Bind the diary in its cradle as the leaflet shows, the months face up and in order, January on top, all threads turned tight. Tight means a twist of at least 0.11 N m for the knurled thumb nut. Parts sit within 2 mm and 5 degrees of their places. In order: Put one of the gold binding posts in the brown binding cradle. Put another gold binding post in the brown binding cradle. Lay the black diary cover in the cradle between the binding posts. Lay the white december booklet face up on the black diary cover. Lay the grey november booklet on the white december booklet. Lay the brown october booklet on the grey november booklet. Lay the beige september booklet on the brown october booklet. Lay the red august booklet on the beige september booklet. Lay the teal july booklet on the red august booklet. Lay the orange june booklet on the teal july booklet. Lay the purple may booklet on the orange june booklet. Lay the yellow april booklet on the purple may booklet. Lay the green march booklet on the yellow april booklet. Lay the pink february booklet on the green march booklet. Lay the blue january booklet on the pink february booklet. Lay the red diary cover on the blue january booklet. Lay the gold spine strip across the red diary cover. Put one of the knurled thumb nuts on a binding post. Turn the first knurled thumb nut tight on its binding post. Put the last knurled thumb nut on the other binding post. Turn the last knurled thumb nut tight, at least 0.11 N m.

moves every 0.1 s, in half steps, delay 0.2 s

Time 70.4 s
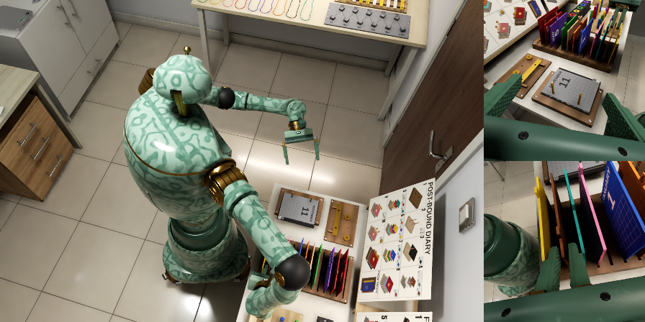C559 R520856349520567572596500473013e527750316 L554832447514544411402520494110e475805508

hold
hold
R500500500500500500487
hold
hold
hold
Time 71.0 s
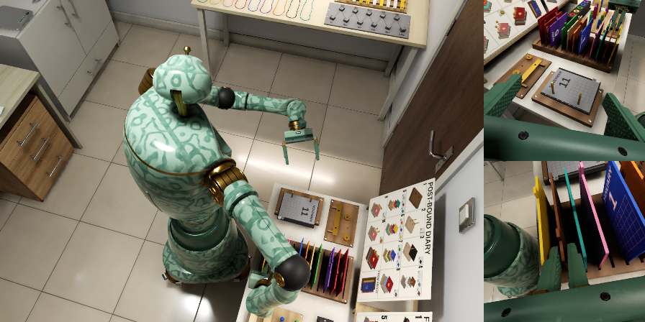C559 R520857350520567572596500473003e527750316 L554832447514544411402520494110e475805508

R498492501
R498476501
R500452500
R500424500e493426513
R500402500
R500386502
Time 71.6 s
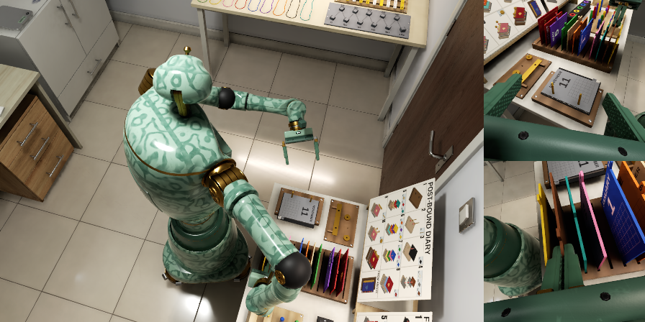C559 R520851350520567571596500473003e527745317 L554832447514544411402520494110e475805508

R501386504504502501500
R504400511509506504500
R505426522519514508500
R509456531526522512500
R513478540533528516500
